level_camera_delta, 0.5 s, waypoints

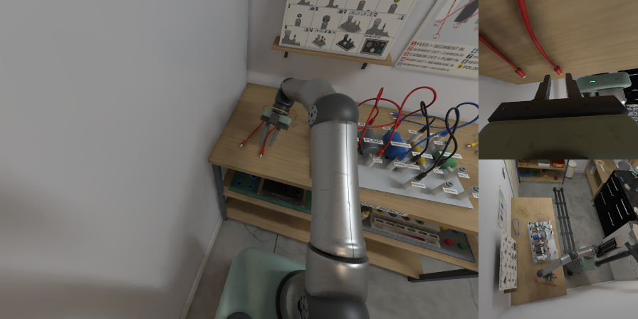R 113 579 517, -37 72 -59, 85 1 -52, 30. Base. Camera 1422, 0 80 59, 100 0 0

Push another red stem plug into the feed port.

R483526476507489495500 B500500500
